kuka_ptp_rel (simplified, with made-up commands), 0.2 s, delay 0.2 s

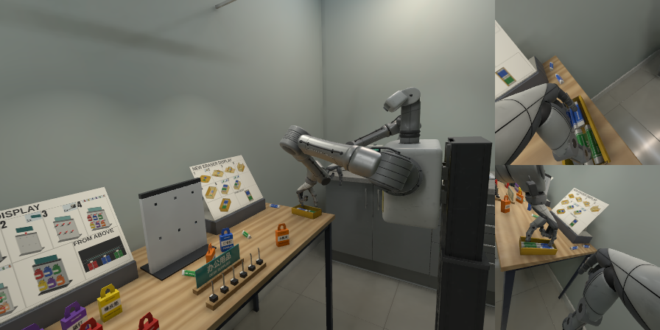R joints 45 114 -63 121 136 -25 -34, 482 -474 126, 5 20 -98, 86 49 15, 61, tips 10 -2 134, 16 104 135, 7 47 80, -11 43 71. L joints 109 10 -109 100 66 -51 119, 539 -224 57, -19 -9 -98, -97 18 17, 50, tips 11 -5 134, 16 -96 136, 7 -47 80, -11 -44 71. Torso joints 700. Base. Camera 1 1124 553, 57 -81 -17, -82 -56 -7

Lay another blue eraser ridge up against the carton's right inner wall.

R: GRIP(61.3)
L: PTP_REL {A1 -0.40, A2 -0.23, A3 -0.14, A4 -0.23, A5 -0.43, A6 -0.01, A7 0.17}
L: GRIP(50.0)
